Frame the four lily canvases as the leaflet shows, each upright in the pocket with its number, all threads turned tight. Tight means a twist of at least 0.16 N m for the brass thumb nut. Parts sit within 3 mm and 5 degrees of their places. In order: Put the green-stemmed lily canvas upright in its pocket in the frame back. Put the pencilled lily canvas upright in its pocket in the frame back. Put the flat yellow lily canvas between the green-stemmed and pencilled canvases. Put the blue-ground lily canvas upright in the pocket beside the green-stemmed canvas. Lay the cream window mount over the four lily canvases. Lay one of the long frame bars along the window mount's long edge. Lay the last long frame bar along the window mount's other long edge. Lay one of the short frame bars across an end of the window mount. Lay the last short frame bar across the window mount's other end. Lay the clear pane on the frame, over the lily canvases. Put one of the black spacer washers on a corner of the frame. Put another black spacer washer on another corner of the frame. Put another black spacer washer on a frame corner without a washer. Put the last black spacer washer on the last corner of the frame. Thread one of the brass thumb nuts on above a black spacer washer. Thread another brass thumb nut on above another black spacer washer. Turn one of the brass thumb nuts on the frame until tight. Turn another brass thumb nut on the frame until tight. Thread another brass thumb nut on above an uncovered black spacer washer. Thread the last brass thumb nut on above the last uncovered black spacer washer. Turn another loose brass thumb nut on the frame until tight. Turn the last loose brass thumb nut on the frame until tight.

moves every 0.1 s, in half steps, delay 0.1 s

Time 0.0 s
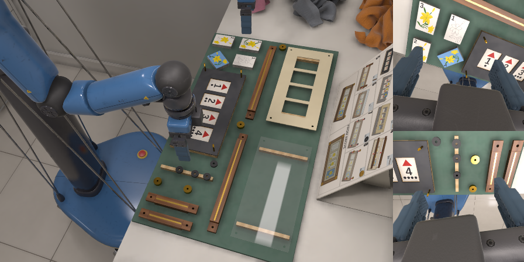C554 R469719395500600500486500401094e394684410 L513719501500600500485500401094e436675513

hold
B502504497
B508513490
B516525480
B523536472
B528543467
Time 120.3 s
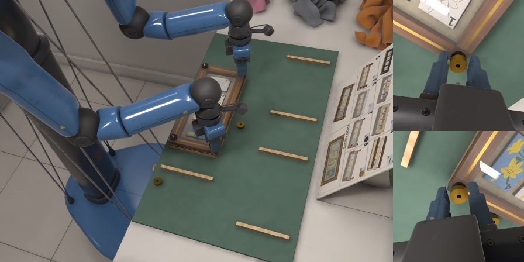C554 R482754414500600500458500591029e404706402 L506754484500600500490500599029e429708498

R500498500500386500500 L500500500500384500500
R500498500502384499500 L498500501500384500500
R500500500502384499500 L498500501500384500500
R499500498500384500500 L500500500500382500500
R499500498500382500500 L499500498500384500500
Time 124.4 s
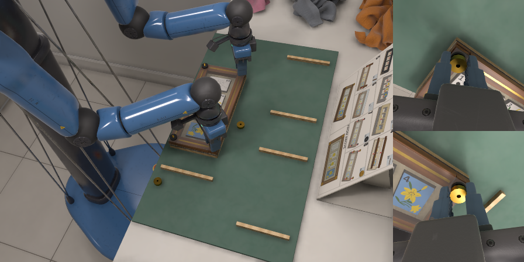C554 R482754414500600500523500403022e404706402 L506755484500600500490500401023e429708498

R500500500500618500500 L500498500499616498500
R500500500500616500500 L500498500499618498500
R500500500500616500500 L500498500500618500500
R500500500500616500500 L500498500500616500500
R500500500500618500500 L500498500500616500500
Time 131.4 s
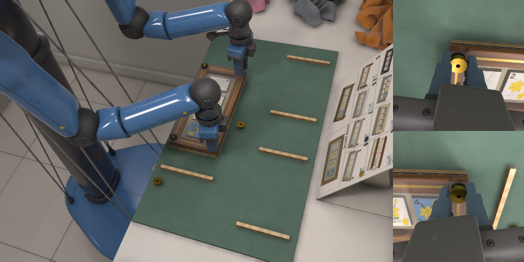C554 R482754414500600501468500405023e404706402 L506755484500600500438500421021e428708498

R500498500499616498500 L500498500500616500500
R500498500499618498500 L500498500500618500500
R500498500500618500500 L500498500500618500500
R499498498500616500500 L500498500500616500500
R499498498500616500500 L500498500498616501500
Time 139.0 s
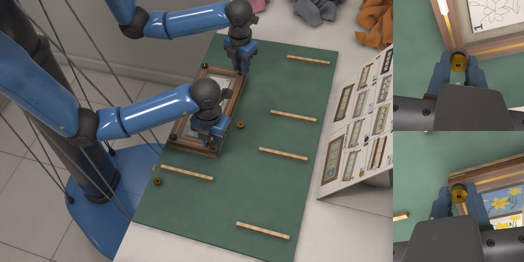C554 R482754414500600501419499559024e404706402 L506755484499600500442500582022e429708498

L497500499499524498500
L497500499500506500500
hold
R500500500497506499500
R500500500497540499500
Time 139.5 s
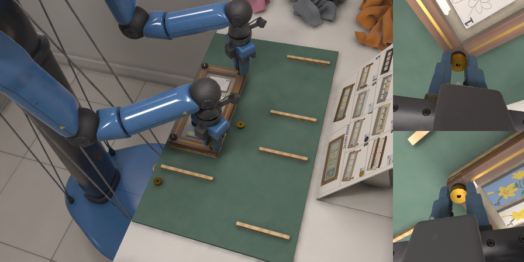C554 R482754414500600500427500568022e404706402 L506755484500600500451500587022e428708498

R500500500500568500500
R500500500500548500500
R499500498500518500500
hold
hold
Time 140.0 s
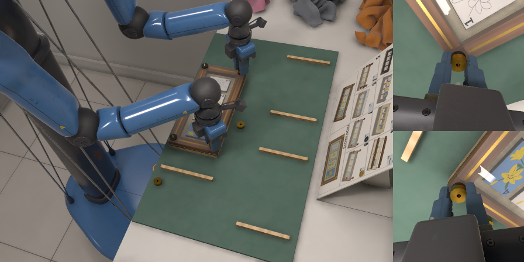C554 R482754414500600500452500588022e404706402 L506755484500600500451500587022e428708498

R499500498500502500514 L497500499500500500514
hold
hold
hold
hold
hold
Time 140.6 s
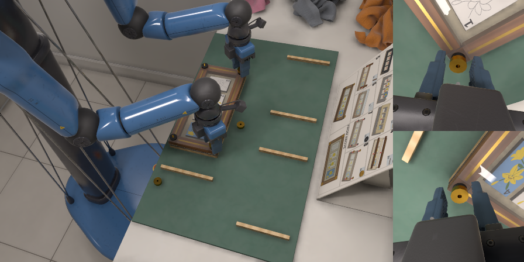C554 R482754414500600500453500588036e404706402 L506755484500600500451500587036e428708498

R498490501500494500500 L500488500
R495474498500484500500 L500466500500498500500
R487472494500460500500 L500462483500474500500
R476484488500428500500 L497478454501436502500
R467496483500408500500 L496494435501410502500
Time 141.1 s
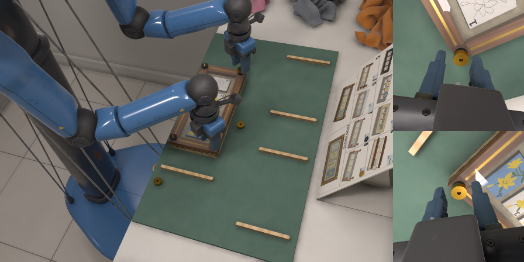C554 R479750413500600500427500569036e402706401 L506749479500600500432500573036e430708497

R467500483500402500500 L494500431500404500500
R470500484501402502500 L495500433500402500500
R470500484501402502500 L497498432498398501500
R468500485500400500500 L496500431498398501500
R467500483500400500500 L495500429500398500500
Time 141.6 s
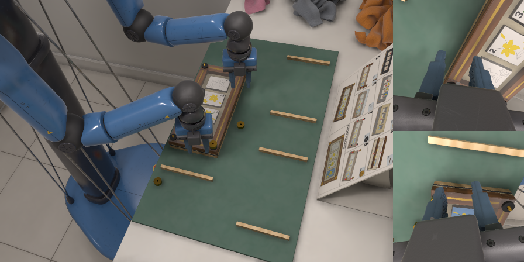C554 R471750408500600500402500481036e393708399 L505749460500600500401500487036e433707492

R467500483500400500500 L495498429500398500500
R467500483500400500500 L494500429500398500500
R467500483500400500500 L494506431498400501500
R467500483500398500500 L496532441497414499500
R466500484500396500500 L498556456500432500500
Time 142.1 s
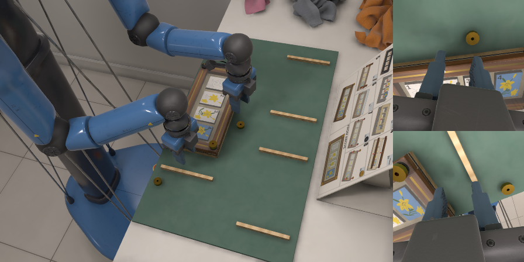C554 R462750403501600500460501408036e383709398 L503752441500600500450500413036e437705485

R466500484498394501500 L499556475500460500500
R467500483498394501500 L499544492497484499500
R467500483501396502500 L500524500
R466500484501396502500
R466498484500394500500 L500500500
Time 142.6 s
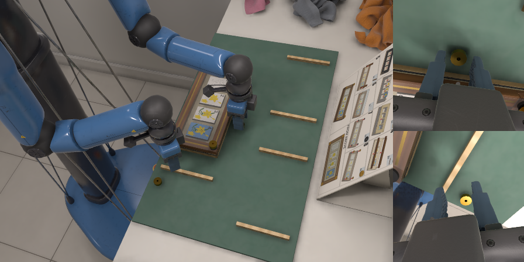C554 R452750398500600501556501417036e374709398 L503761438500600500468500405036e438705484

R467500483499394498500
R467500483500394500500
R467506483500398500500
R470528484500408500500
R476548488498426501500
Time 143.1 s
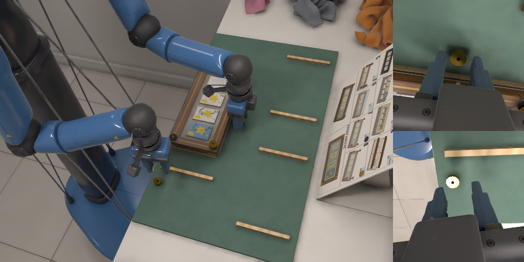C554 R443753394500600501600500499036e365708399 L503762438500600500468500405036e438705484

R486550493498456501500
R495540498500482500500
R498522501
hold
R500500500
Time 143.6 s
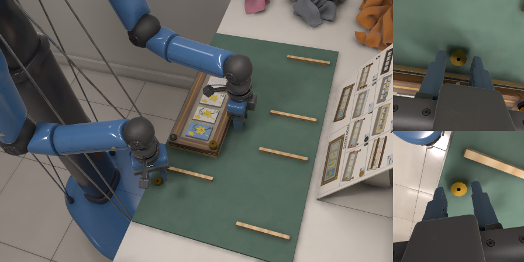C554 R441761393499600500598500520036e362707399 L503762438500600500468500405036e438705484

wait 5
L500500500
hold
hold
R500508500 L499510498
R500518500 L497518499
R500520500 L497518499
R500514500499500498464 L500514500500500500464
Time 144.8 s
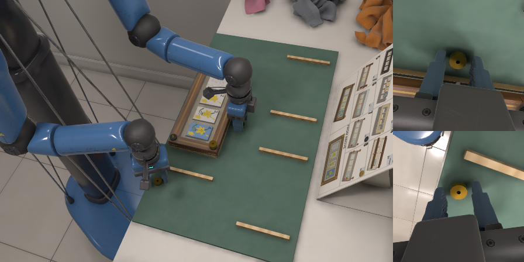C554 R441765393499600500598501519036e362707400 L503765437500600500468500405036e437705484

R500508500 L500508500
hold
hold
hold
hold
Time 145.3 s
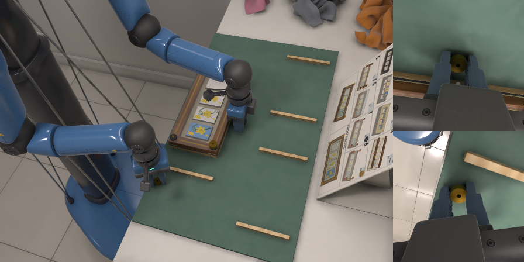C554 R441766393500600500598500519022e362707400 L503766437500600500468500405023e438705484

hold
hold
R499478503500498500500 L500478500500498500500
R500454506500492500500 L498454505500492500500
R506434519500472500500 L490434519500472500500
R512426536501450502500 L482428535501446502500
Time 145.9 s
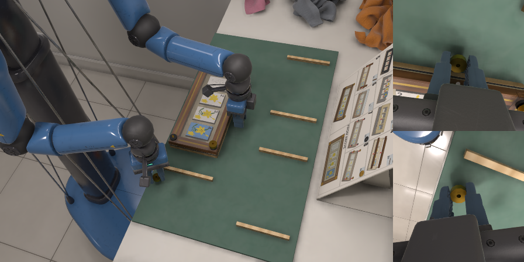C554 R442757395501600500596500529022e362707399 L502757439501600499477499403023e436705485

R518446557501424502500 L475450551501420502500
R522476571500404500500 L471478563501402502500
R523490575502398499500 L469494568501396502500
R523494575503398501500 L466498567500396500500
R522496571501404502500 L466500565502396499500
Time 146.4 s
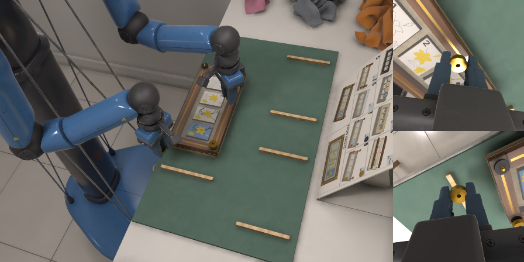C554 R448749415500600500531500595022e372709396 L493750457500600499569499428023e426708494

R519498564500414500500 L466500565503396501500
R514498546502436499500 L468498566501394502500
R508498527502460499500 L468498566500394500500
R503498514502482499500 L467498565500396500500
R500500504 L467498565502396499500
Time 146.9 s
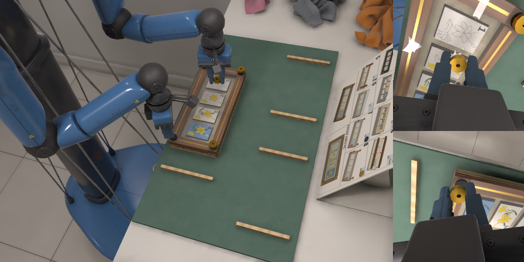C554 R451748424500600500488500599022e378709397 L485749474500600499599500510023e412709501

L466498567503396501500
L467498565501396502500
L470498559500402500500
L473500556502412499500
L480500542503436501500
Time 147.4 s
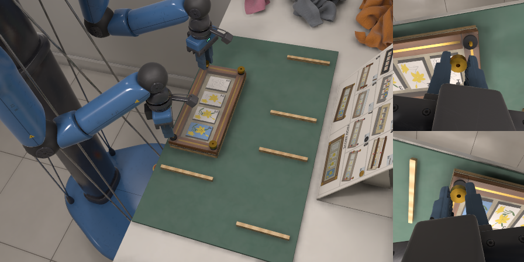C554 R451748424500600500488500599022e378709397 L476749491500600499549500587023e399708502

L488498524501460502500
L494498511500480500500
hold
L500500500
hold
R502500499 L502502499
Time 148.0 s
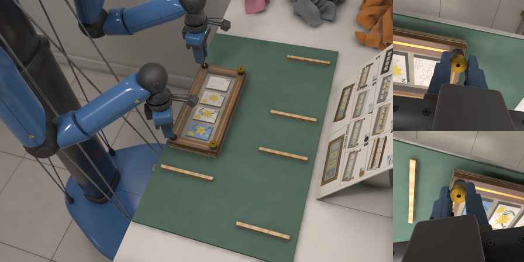C554 R451748424500600500488500599022e378709397 L475749495500600500532500595023e397707501

R509508501 L507508497
R514516503 L511514496
R510516503 L509514496
R504510500 L504512499
R500508500 L500510500
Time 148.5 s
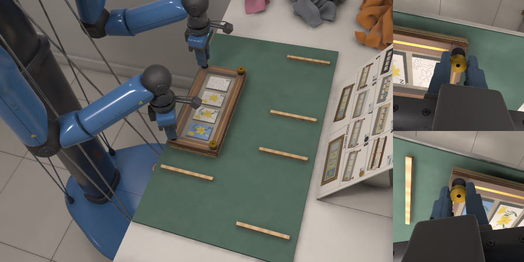C554 R453751424500600500488500599022e379709398 L477752494500600500532500595023e398707502

R498508501 L498506501
R498508501 L500506500
R500506500 L500508500
hold
R502500499
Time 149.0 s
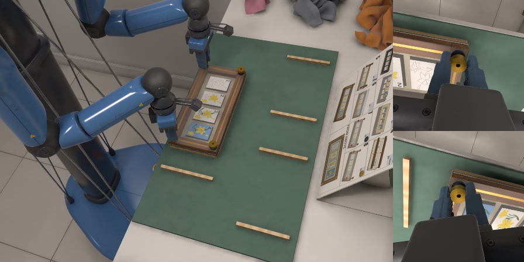C554 R453754424500600500488500599022e379709397 L477754494500600500532500595023e398707502

hold
hold
R500500500500548500500 L500500500500550500500
R500500500500598500500 L500500500500600500500
R500500500500616500500 L500500500500614500500
R500500500500616500500 L500500500500616500500
